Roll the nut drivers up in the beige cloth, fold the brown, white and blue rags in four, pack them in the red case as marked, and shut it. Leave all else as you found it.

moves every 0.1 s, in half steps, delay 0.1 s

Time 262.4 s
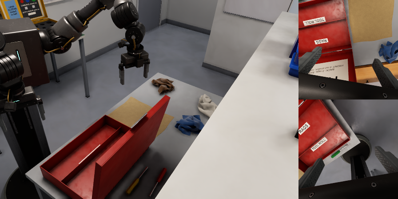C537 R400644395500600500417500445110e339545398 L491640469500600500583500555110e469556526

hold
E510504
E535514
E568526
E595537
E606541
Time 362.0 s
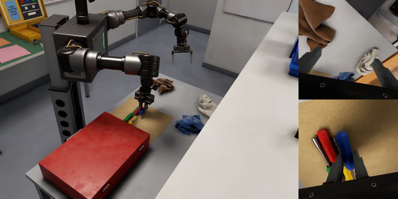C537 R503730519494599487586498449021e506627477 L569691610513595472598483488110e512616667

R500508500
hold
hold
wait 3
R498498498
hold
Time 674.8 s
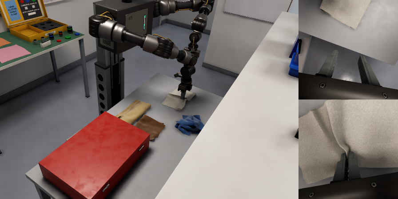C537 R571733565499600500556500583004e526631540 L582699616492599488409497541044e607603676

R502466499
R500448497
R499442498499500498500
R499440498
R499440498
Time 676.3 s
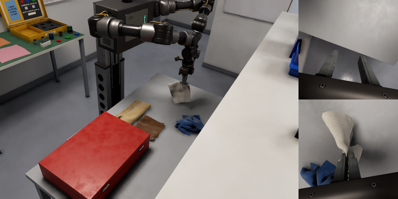C537 R567698559501600500556500583004e521606525 L582699616492599488409497541044e607603676

R488490484
hold
R500498500
hold
R500500500
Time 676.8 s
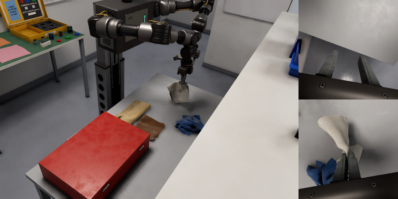C537 R564696555500600500556500583004e519604521 L582699616492599489409497541044e607603676

hold
hold
hold
hold
hold
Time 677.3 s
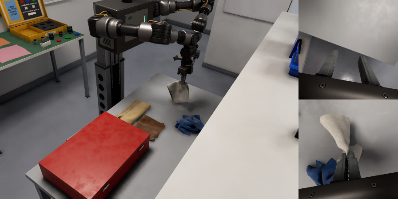C537 R565696555500600500556500583004e519604521 L582699616492599489409497541044e607603676

R499498498504510499500 L499498496496500501504
R497496500507522500500 L501496492491502504507
R497494500509528498500e491500484 L502494489489502506500
R499494498507528500500 L503494488489502506505
R499492498506526498500 L504494485489504506500
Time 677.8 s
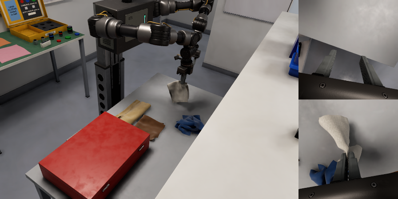C537 R564696555501600503564497577004e518605519 L582698615490598485409497542051e607605679

R498492497508528497500 L504492485489504506503
R498494497509528498500 L501494482489502506500
R498494497509528498500 L503492480489502506503
R498492497507528500500 L504492479488502507500
R496492498507528500500 L506492481488504507503
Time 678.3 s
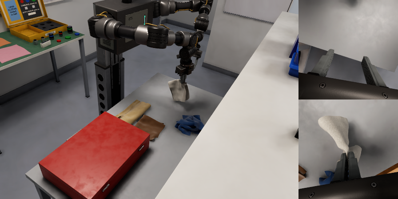C537 R564694555504600509580492559004e515606513 L583697611485596476410497544061e606607683

R498492497507526500500 L503494480489504506500
R498494497509526498500 L503494480490502507503
R496494495509528498500 L502492479490502507500
R496494495509528498500 L502492479489502506503e499502506
R498494497506528498500 L503492480489502506500e499502506
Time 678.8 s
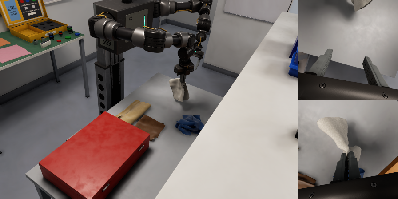C537 R563692554508599515593487535004e511609507 L584695606478592467412496547067e606609686

R498496497507528500500 L501494482489504506500e500506507
R499496498510526500500 L503494480488504507500e500510510
R498496497513526500500 L502494479488502507503
R498496497514526502500 L500494477488502504500
R496496495515526504500 L502494476488502504500
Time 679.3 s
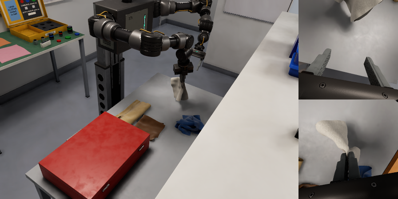C537 R563691553513597520598485511004e507611502 L585693601472587459414496550073e606610687

R496496498515526504500 L500496477489502506500
R498496497516526501500 L499496476489502506500
R498496497514526502500 L501494474489502506500
R496496495514526502500 L501494474489502506504
R498496497514526502500 L499494476488502504500
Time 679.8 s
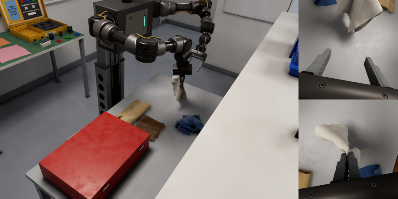C537 R562690552516594529598487486004e502616496 L585692594468581451415497552073e606613687

R498496497514526502500 L499494476486502505505
R498496497514526502500 L499494478488502507500
R498498497515526504500 L500496480489502506500
R499498498517526502500 L498496481488502504500
R499496498514526502500 L498496484488504504500
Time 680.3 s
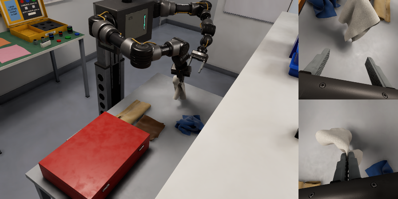C537 R562689551522591536593493463004e497621492 L585690588463574444416498554078e606616686

R499496498514526502500 L500496487489502506503
R500498500514524502500 L500496490489502506500
R500500500
R500500500503506500500
hold
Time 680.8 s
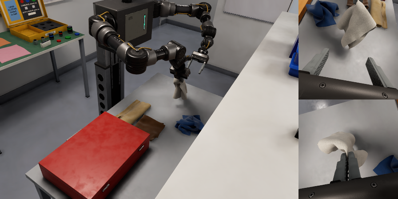C537 R561689551528587541584500445004e492626488 L585690585459567439417500556081e606619687

hold
hold
hold
L499498498
L498498497
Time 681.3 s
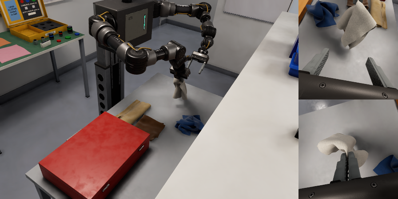C537 R562689551528587541583500444004e492626488 L585690585459567438417500556081e606619687

hold
hold
hold
hold
hold
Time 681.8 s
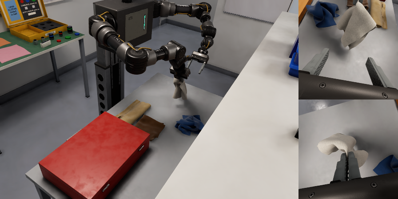C537 R562688551528587541583500444004e492626488 L584689585459567438417500556081e606619687

hold
R500500500500510500500 L497498500
R502500499500520500500 L496496498502500499497
R502500499500524500500 L495494496
R502498499500524500500 L492494496503500498500
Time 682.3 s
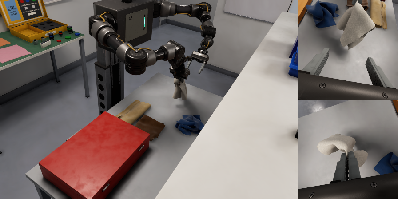C537 R562689551532587539578500437004e491626488 L584689585459568439417500556077e606619687

R502498499501524502500e499496498 L491494494503500498500
R500500500501526502500 L491492494503500498500
R500500500498526501500 L491490494503500498500
R499500498498524501500 L489490496503500498500
R500498497500524500500 L488490494503500498497
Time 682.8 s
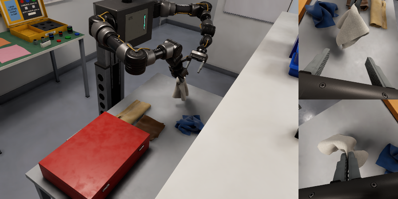C537 R562688551538587531562500422004e491626488 L582687583460570441417500556078e607617685

R500500497500524500500 L488490494
R502500499498524501500 L490490493503502498500
R500500500498524501500 L490490493504500499496
R500498500500526500500 L490488493503500498500
R499500498500526500500 L488488494
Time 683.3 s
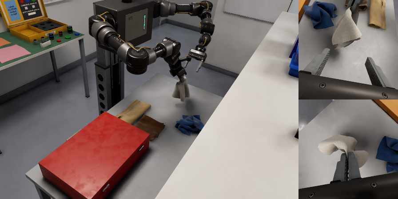C537 R562688550543587521544500410004e493626489 L579685582461572443417500556077e607615682

R499500498498524501500 L488490494503500498500
R500500497500524503500 L491492494e502484489
R502498499501524502500 L491492494503500498500
R500500497500524500500e516476515 L492492496503500498497
R499498498498526501500 L492492496
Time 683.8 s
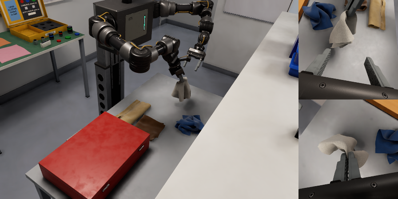C537 R562688550546588513526501403004e496625491 L577683580463574444417500556074e607612679

R499498498498526501500e523466518 L493494498502500499500
R499500498498524501500e523462518 L494496499504502499500
R500500497498522501500e523458518
R500500497500516500500 L498496497502500499500
hold
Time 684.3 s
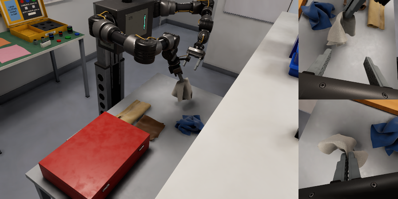C537 R562688549547588501503500400004e501616496 L576681580463576446417500556071e608609677

hold
L500500500
hold
hold
hold
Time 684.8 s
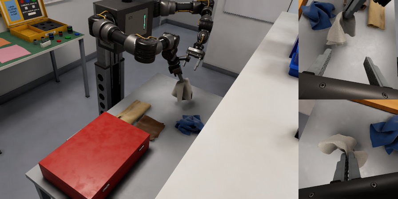C537 R562688549547588501501500400004e502616496 L575681579464576446417500556071e608609676

hold
hold
hold
hold
hold
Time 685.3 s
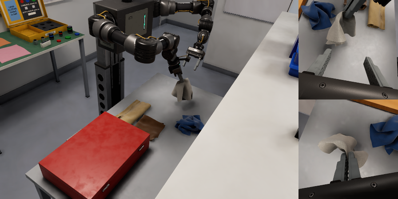C537 R562688549547588501502500400004e502616496 L575681579464576446417500556071e608609676

hold
hold
hold
L498502491500490497500
L498504484498480494500
L493506478498476494500
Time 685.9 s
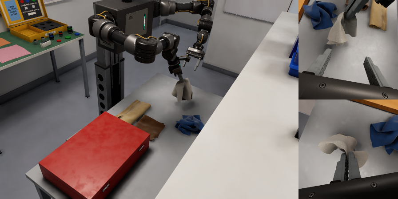C537 R562688549547588501502500400004e502616496 L575681578467577445415501552071e608609676

L492508473498476494500
L492512469497476492500
L492516469497476492500
L492518469495474494500
L494518469496476495500
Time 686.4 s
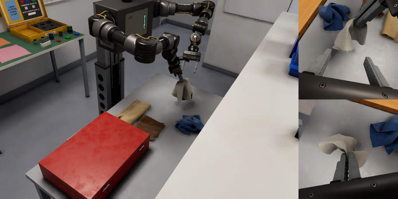C537 R562688549547588501502500400004e502616496 L573684571484577438406507533071e608612670

L493522470498484497500
L496528471500494497500
L494534469
L496536471
L496532475
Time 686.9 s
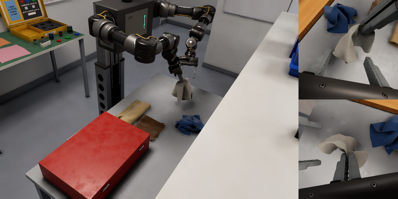C537 R562688549547588501502500400004e502616496 L572691563492576436403510524071e608617660

L498524481
L500514490
hold
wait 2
L499502498500500500487
L498504497500500500474
